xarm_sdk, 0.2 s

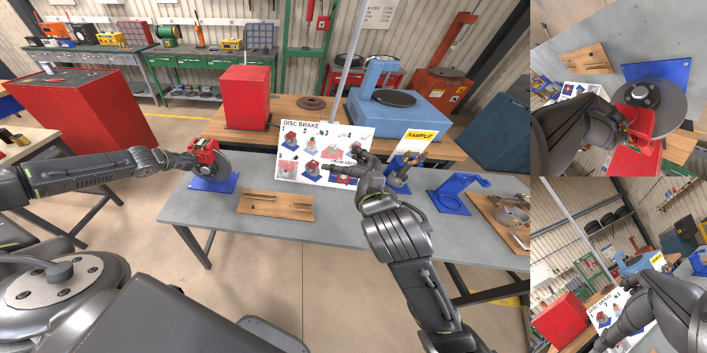R 489 -10 1192, 57 79 -23, 82 -56 9, 81, tips 13 -10 103, 18 89 104, 3 90 105, -11 90 102, -24 88 86. L 503 505 1029, 87 46 -20, -22 71 67, 2, tips 13 -31 104, 22 -47 106, 5 -44 105, -8 -36 47, -18 -35 43. Base. Camera 126 33 1459, 64 27 -72, 38 -92 0
right.set_servo_cartesian([489.0, -10.2, 1192.4, 158.7, -75.7, 76.2])
right.set_gripper_position(850)
right.move_thumb(12.5, -10.3, 103.3)
right.move_index(17.8, 89.0, 104.3)
right.move_middle(3.3, 89.6, 105.3)
right.move_ring(-10.6, 89.9, 102.2)
right.move_little(-23.7, 87.8, 85.8)
left.set_servo_cartesian([502.6, 504.7, 1029.1, 106.5, 45.8, 129.8])
left.set_gripper_position(19)
left.move_thumb(12.6, -31.0, 104.3)
left.move_index(22.0, -46.7, 106.4)
left.move_middle(4.8, -44.1, 104.6)
left.move_ring(-8.2, -35.7, 46.9)
left.move_little(-18.3, -34.7, 42.9)
base.move(0.0, 0.0, 0.0)

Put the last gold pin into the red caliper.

right.set_servo_cartesian([489.2, -10.2, 1192.3, 159.0, -75.7, 75.9])
left.set_servo_cartesian([503.4, 505.0, 1029.4, 106.4, 45.8, 129.7])
left.set_gripper_position(0)
left.move_thumb(11.6, -31.0, 104.4)
left.move_index(22.0, -45.7, 106.4)
left.move_middle(4.8, -45.2, 104.6)
left.move_ring(-8.3, -35.1, 47.4)
left.move_little(-18.1, -34.7, 42.9)
base.move(0.1, 0.0, 0.0)
